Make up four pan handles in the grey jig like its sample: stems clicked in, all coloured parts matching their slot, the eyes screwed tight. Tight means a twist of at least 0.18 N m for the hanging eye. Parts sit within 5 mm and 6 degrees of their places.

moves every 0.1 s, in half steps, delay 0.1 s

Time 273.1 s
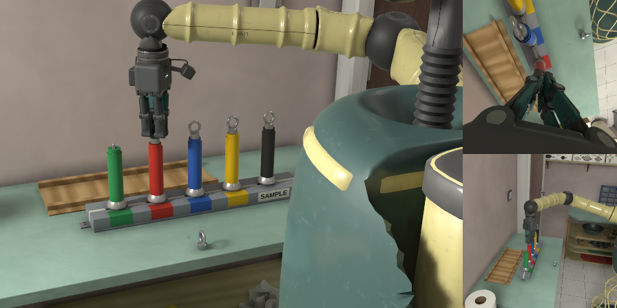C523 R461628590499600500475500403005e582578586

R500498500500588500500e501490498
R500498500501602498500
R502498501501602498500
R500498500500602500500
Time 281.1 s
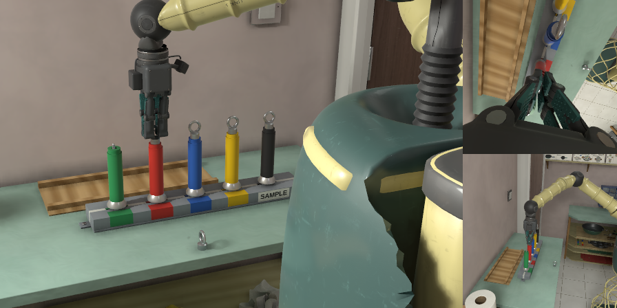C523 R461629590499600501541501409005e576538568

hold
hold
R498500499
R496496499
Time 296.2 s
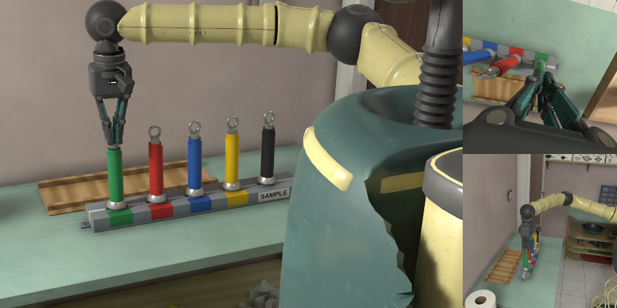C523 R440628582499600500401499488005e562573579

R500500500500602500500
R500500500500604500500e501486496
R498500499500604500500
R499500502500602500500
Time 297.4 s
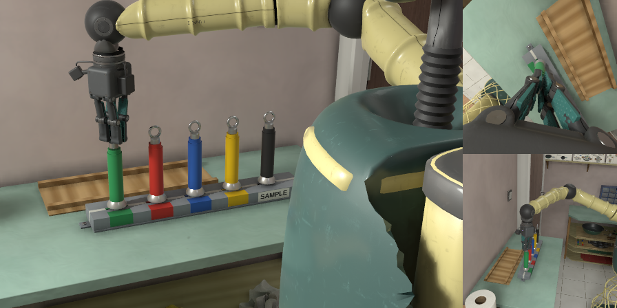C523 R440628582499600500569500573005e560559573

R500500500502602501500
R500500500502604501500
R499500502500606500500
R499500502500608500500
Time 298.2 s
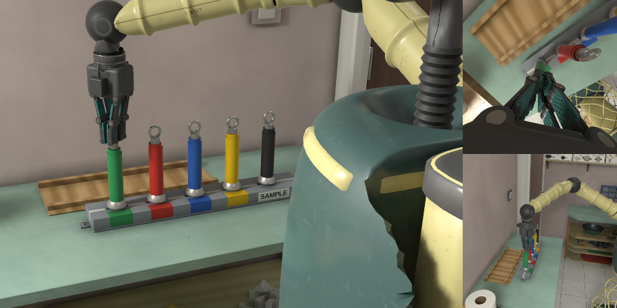C523 R440629582499600500570501428005e557545565

R500500500500608500500
R500500500500594500500e487474478
R500500500500552500500
hold
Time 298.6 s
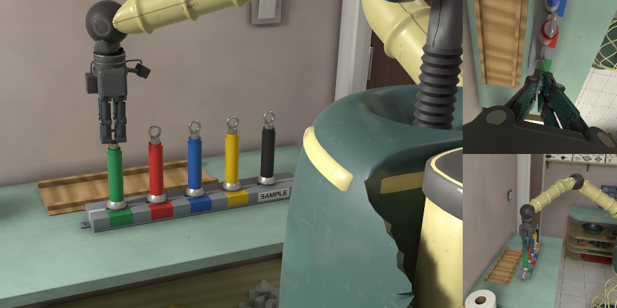C523 R440629582499600500523501403005e555539561

R500500500500502500500
hold
hold
R498500499500500500532
hold
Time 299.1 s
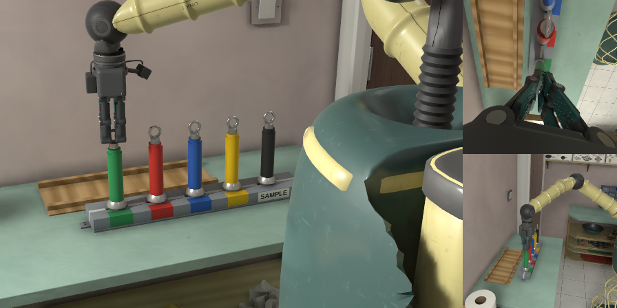C523 R440629582499600500522501403005e555539560

R500500500
hold
R500498500500486500500
R500500500500446500500
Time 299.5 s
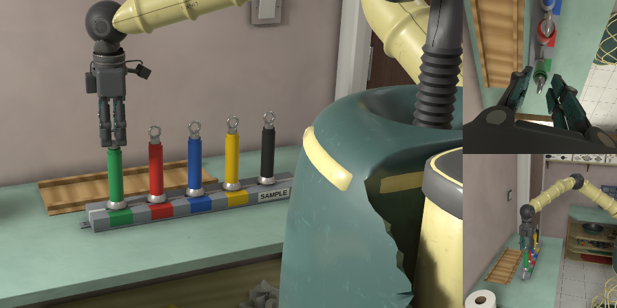C523 R440629582499600500524501403038e555539561

R502500501500410500500
R502500501500394500500
R500500500500392500500
R498500499502392501500
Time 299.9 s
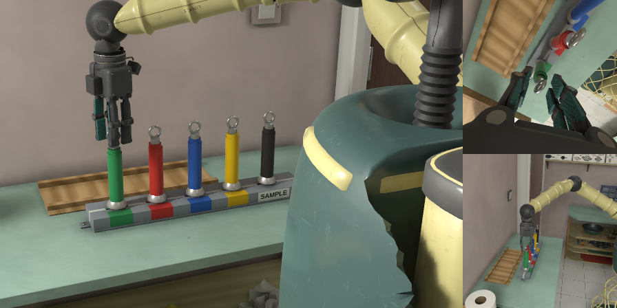C523 R440628582499600500585501447038e558547567

R500500500502394501500
R501500498500394500500
R501500498500394500500
R500500500500394500500
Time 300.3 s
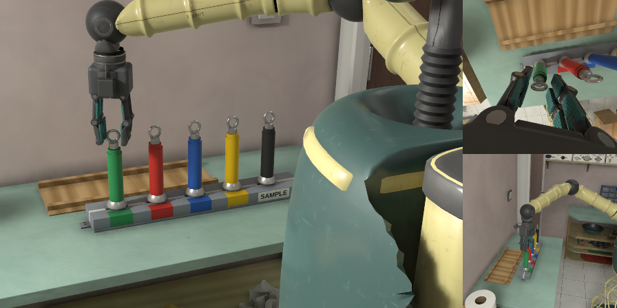C523 R440628582499600500599501516038e560554571

R500500500501396498500
R498500499501396498500
R498500499500398500500
R500502500500398500500
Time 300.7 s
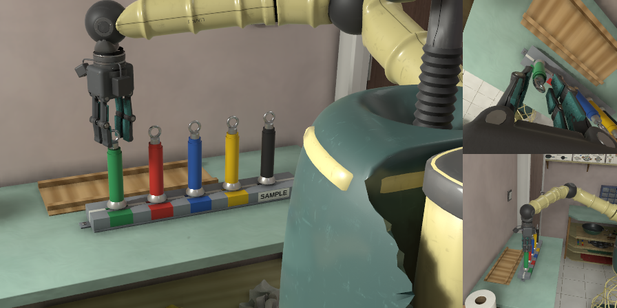C523 R440628582499600501558500582038e561560574

R500500500500398500500
R501500498500398500500
R501500498500398500500
R500500500500398500500
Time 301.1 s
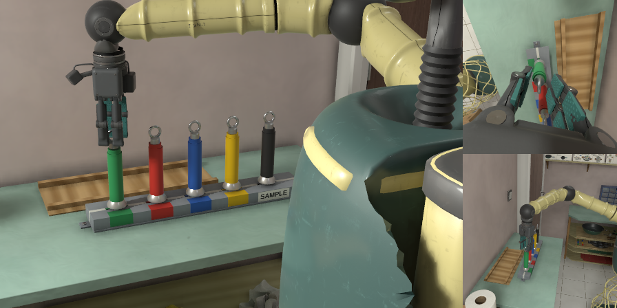C523 R440628582499600501484499599038e562566576

R500500500500398500500
R500500500500398500500
R501500498501398498500
R500500500501398498500
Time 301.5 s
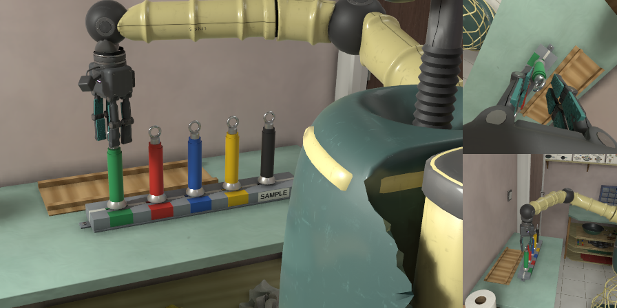C523 R440628582499600500419499559038e562570578

R498500499500396500500
R498500499500396500500
R500500500500398500500
R501500498500398500500
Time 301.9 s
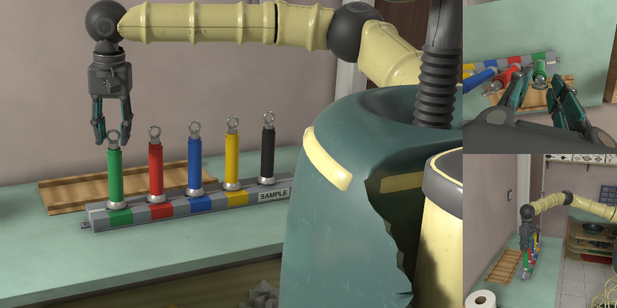C523 R440628582499600501401499484038e562575579

R500500500500398500500
R500500500501398498500
R501500498501398498500
R499500498500400500500
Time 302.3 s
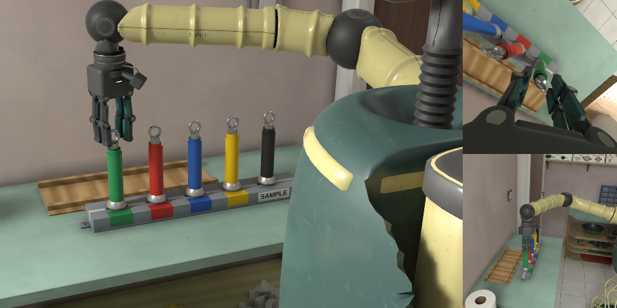C523 R440628582499600500441500419038e561578580

R500500500500430500500
R500500500500470500500
hold
hold
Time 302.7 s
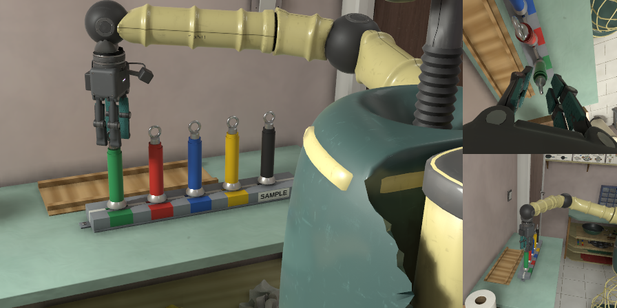C523 R440628582499600500479500402038e561579580

R500498500
hold
hold
R499498498
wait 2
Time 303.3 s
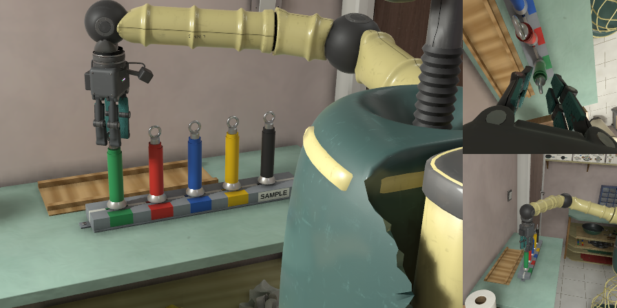C523 R440628582499600500479500402038e561579580

hold
R500500500500500500462
hold
hold
hold
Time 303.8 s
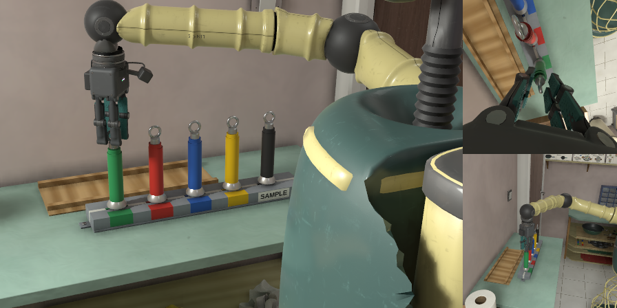C523 R440628582499600500479500402005e561579580

hold
hold
R500498500500512500500
R502498501500552500500e502500501
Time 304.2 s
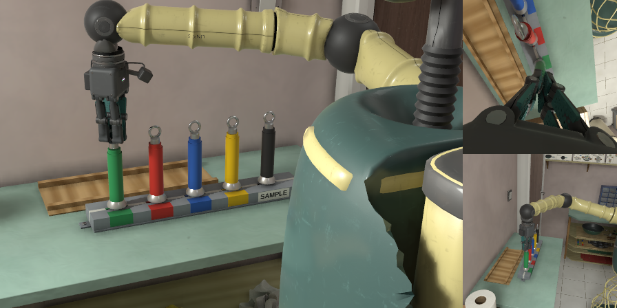C523 R440628582499600500475500403005e561579580

R502498501500588500500
R502498501500600500500
R502498499500602500500
R501498498500602500500
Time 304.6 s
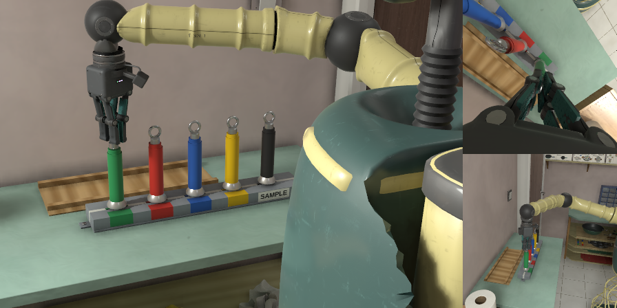C523 R440628582499600500418499443005e561576579

R501498498500602500500
R501498498500602500500
R500498500500602500500
R500498500500602500500
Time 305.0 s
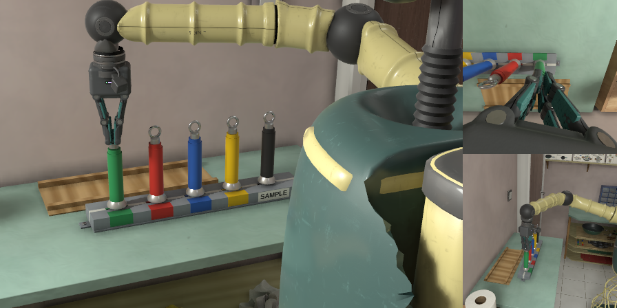C523 R440628582499600500401499517005e562572578

R499498498500604500500e499486496
R499498498500604500500
R499498498500602500500
R499498498500602500500
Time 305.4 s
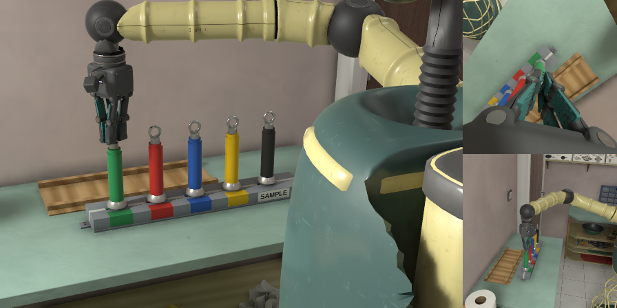C523 R440628582499600500442499582005e561568577

R498498499500602500500
R498498499500602500500
R498498499500602500500
R498498499500602500500
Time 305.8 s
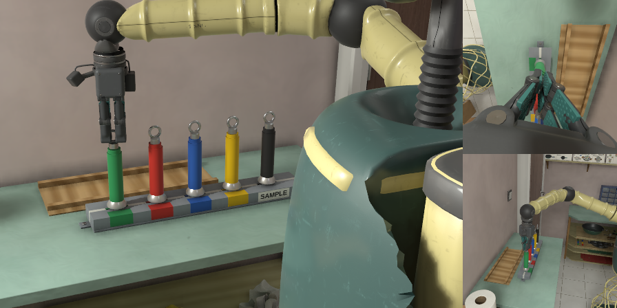C523 R440628582499600500516500599005e561563575

R498498499500602500500
R498498499500604500500
R499498502500604500500
R499498502500604500500
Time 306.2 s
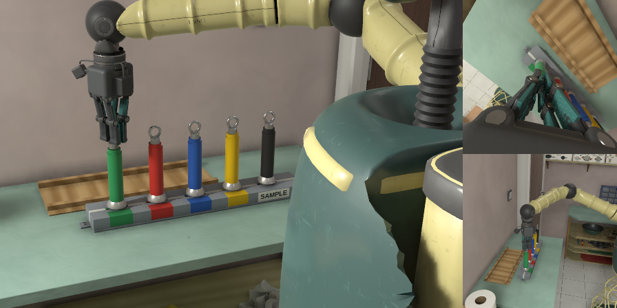C523 R440628581499600500575501566005e561557573

R499498502500604500500
R499498502500606500500
R499498502500608500500
R499498502500608500500
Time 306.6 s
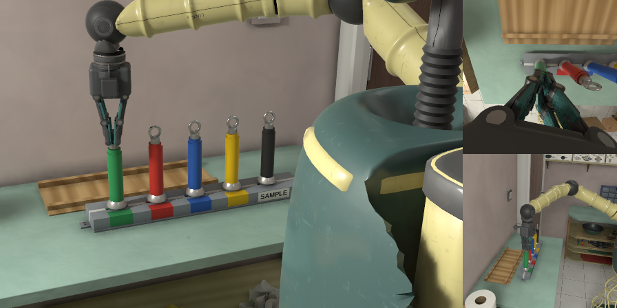C523 R440628581499600500600501492005e559550569

R499498502501608498500
R499498502501606498500
R500498500500608500500e492468477
R502498501500606500500
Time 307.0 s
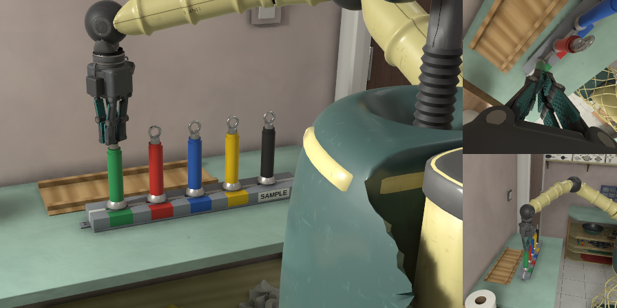C523 R440629582499600500562501422005e557543564

R502498501500574500500
R502498501500532500500
hold
hold
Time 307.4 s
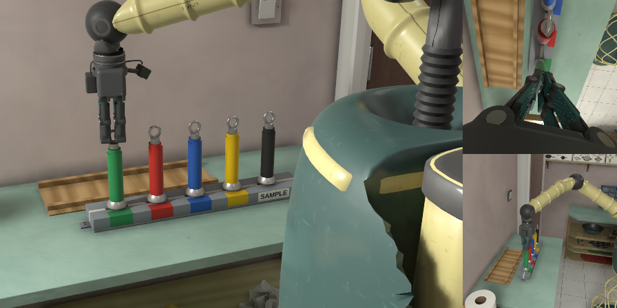C523 R440629582499600500522500402005e556540561

R502498501501498498532
hold
hold
hold
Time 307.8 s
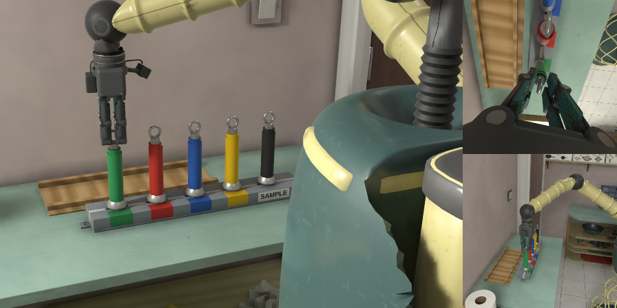C523 R440628582500600500523500403038e555540561

R499500498500486500500
R499500498500446500500
R498500499500410500500
R499500502500396500500
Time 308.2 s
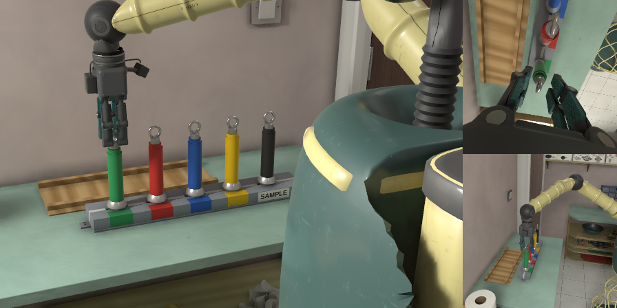C523 R440628582500600500557501418038e557543564

R500500500500392500500
R501500498500392500500
R500500500500394500500
R502502501500394500500
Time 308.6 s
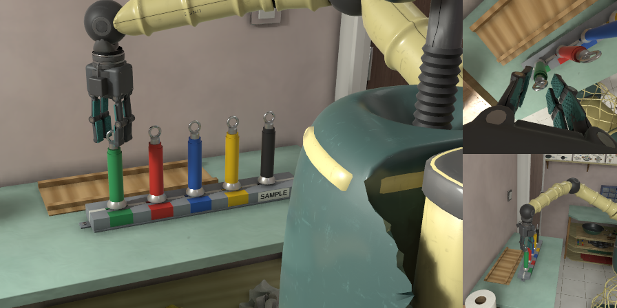C523 R440628582500600501597501475038e559551569

R500500500500394500500
R500500500500394500500
R500500500500396500500
R500502500500398500500
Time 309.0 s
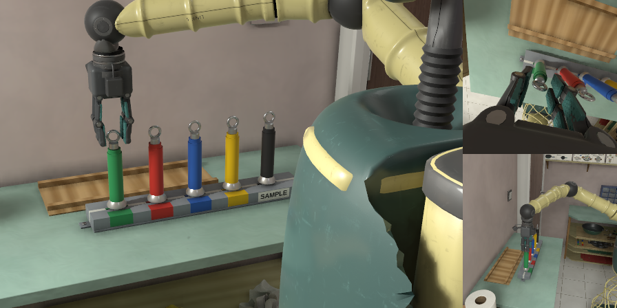C523 R440628582499600501579500561038e561558573

R498500499500398500500
R501500498500398500500
R501500498500398500500
R500500500500398500500
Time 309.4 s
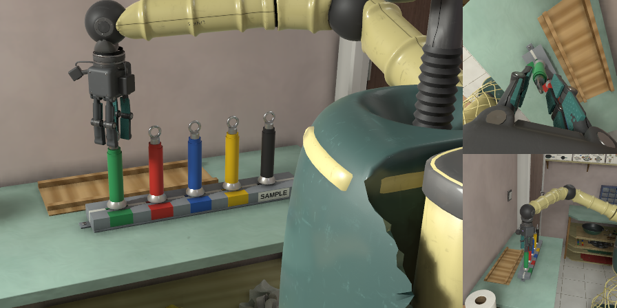C523 R440628582499600501523500597038e561564576

R500500500501398498500
R500500500501398498500
R501500498500398500500
R500500500500398500500
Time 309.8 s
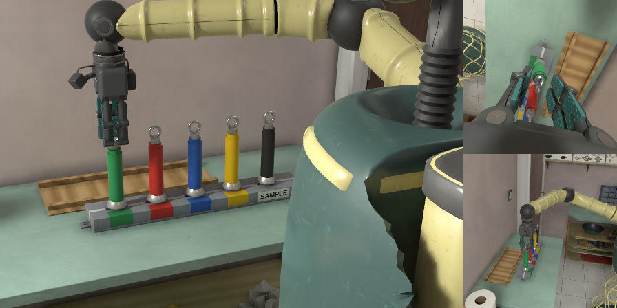C523 R440628582499600501447499585038e562569577

R500500500500398500500
R498500499500398500500
R500500500500398500500
R500500500501396498500
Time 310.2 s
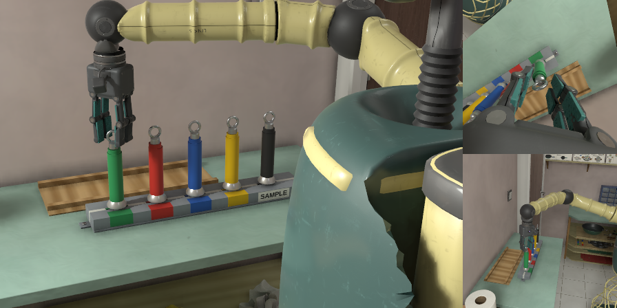C523 R440628582499600501403499524038e562573579

R501500498501398498500
R499500498500398500500
R500500500500398500500
R500500500500398500500
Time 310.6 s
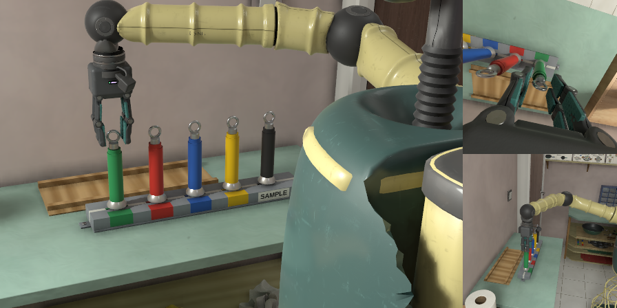C523 R440628582499600501415499448038e562576579

R499500498500398500500
R500500500501398498500e497520503
R500500500501428498500
R500500500500470500500
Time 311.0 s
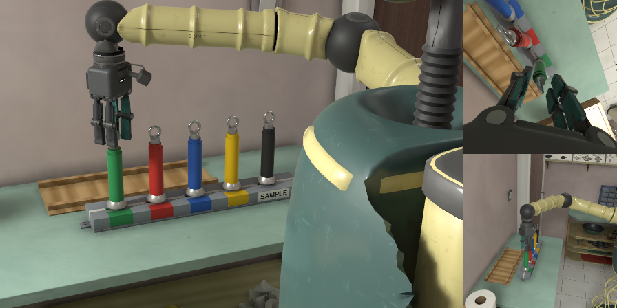C523 R440628582499600500477500403038e561580580

hold
hold
hold
hold
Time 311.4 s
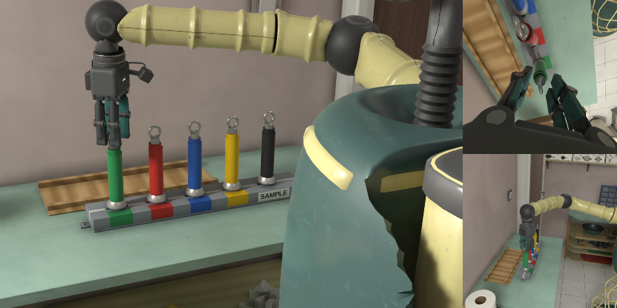C523 R440628582499600501479500402038e561580580

hold
R501500498
hold
hold
R500500500500500500462
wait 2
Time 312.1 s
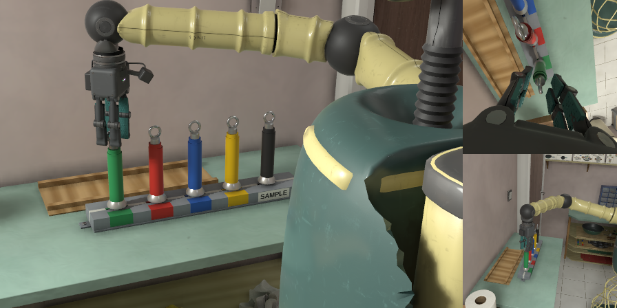C523 R440628582499600500479500402012e561580580

R500500500
R500500500500502500500
R500500500500532500500e502464492
R500500500500572500500
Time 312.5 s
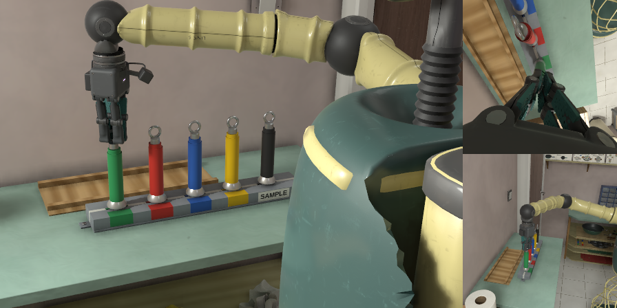C523 R440628582499600500475500403005e561577580

R500500500500596500500
R499500502500602500500
R500500500500602500500
R500500500500604500500
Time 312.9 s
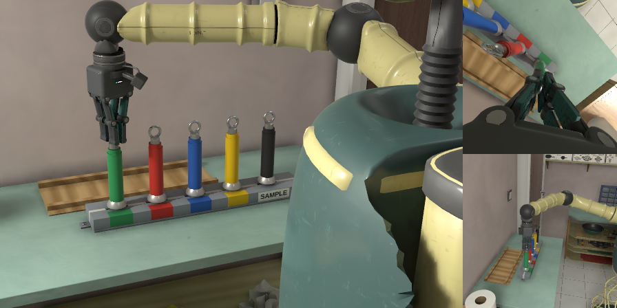C523 R440628582499600500418499443005e562572578

R500500500500604500500
R500500500500602500500
R500500500500602500500
R500500500500602500500
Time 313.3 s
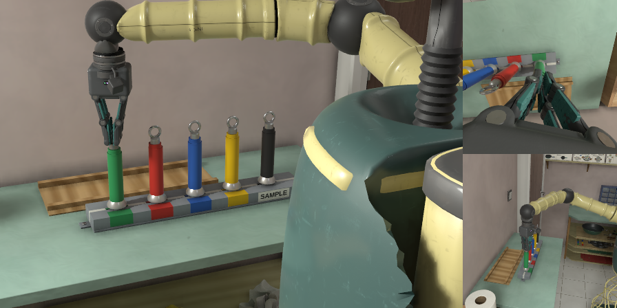C523 R440628582499600500404499527005e561567577

R500500500500602500500
R500500500500602500500
R500500500500602500500
R500500500500604500500e496464484
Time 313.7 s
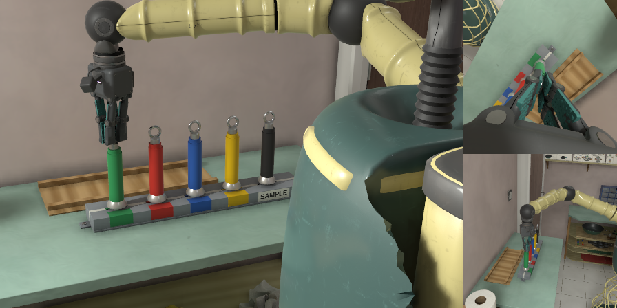C523 R440629582499600500442499582005e561562575

R500500500500604500500
R500500500500602500500
R500500500500602500500
R500500500500606500500
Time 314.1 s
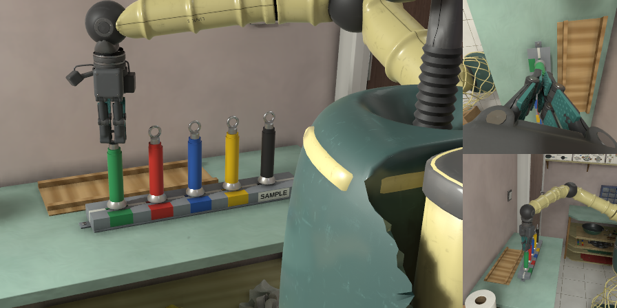C523 R440629582499600500517500599005e560555571

R500500500500608500500
R500500500500606500500
R500498500500604500500
R500498500500598500500
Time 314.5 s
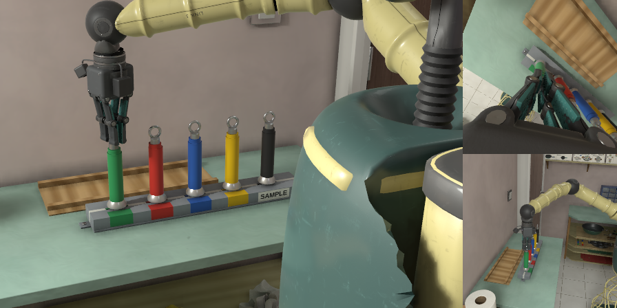C523 R440629582499600500588501547005e558548567

R500498500500590500500
R500498500500592500500e492480485
R500500500500600500500
R500498500500606500500
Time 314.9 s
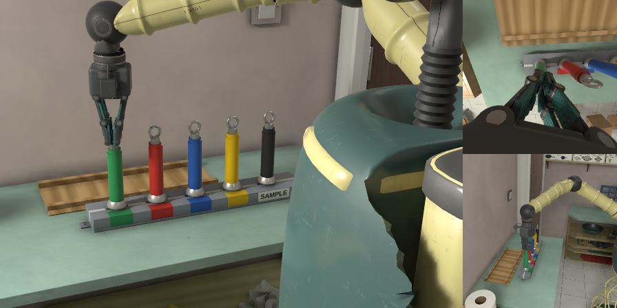C523 R440629582499600500599501487005e557542563

R499498498500610500500
R498498499500610500500
R498498499500612500500
R500498500500602500500
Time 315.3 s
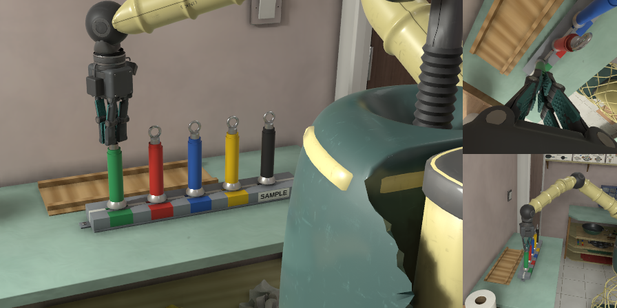C523 R440629582499600500557501418005e553534556

R499498498500560500500
hold
R498498499500502500500
hold
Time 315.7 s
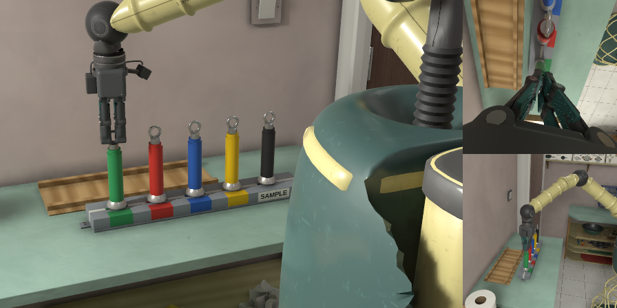C523 R440629582499600501522501403005e551532553

R498498499500500500532
hold
hold
hold
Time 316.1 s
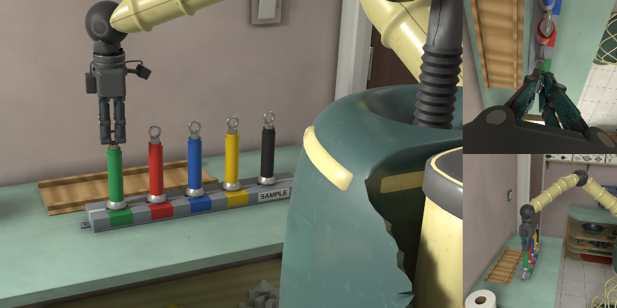C523 R440629582499600501522501403038e551532553

R502500501
hold
R502500501500490500500
R500500500500452500500
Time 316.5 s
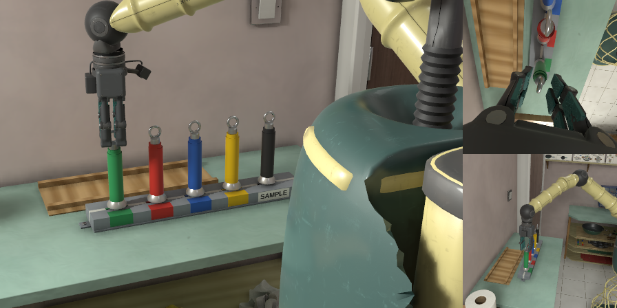C523 R440629582499600501525501403038e551532553

R500500500500416500500
R500500500500402500500
R500500500500400500500
R501500498500400500500
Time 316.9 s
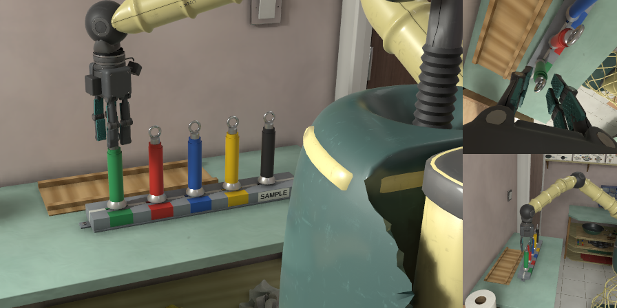C523 R440629582499600500581501442038e555539561

R500500500500400500500
R500500500500398500500
R501502498500398500500
R500500500500400500500
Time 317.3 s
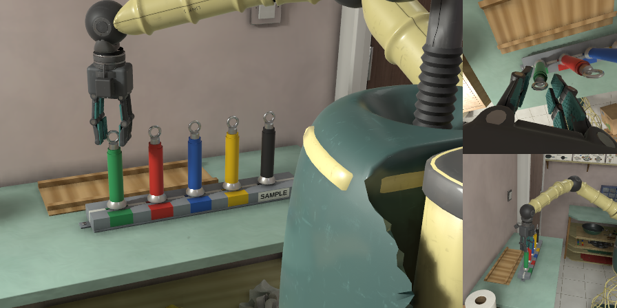C523 R440629582499600500600501506038e558547567

R500500500500400500500
R500500500500398500500
R500500500500400500500
R500500500500400500500
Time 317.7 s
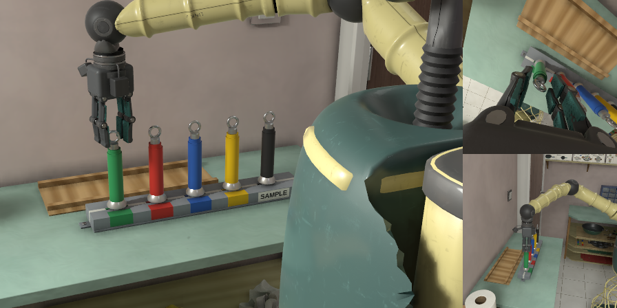C523 R440629582499600500560500580038e560554571

R500500500500408500500
R501500498500446500500
R499500498
R499500498500498500500
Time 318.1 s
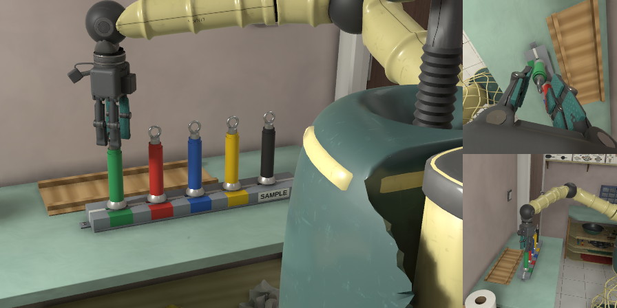C523 R440628582499600500521500598038e561558573

hold
hold
R500500500500500500462
hold
